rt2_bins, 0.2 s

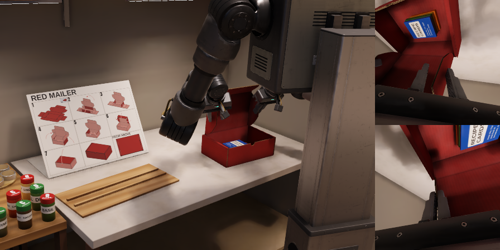R 586 -108 168, 60 12 -79, -21 98 -1, 4. L 530 95 169, 55 -28 -79, 22 96 -19, 36. Base. Camera -1029 741 741, 89 -30 -34, -31 -95 5

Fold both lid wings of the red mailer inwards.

0 121 127 122 134 107 128 242 121 126 123 125 109 126 172 128 128 128
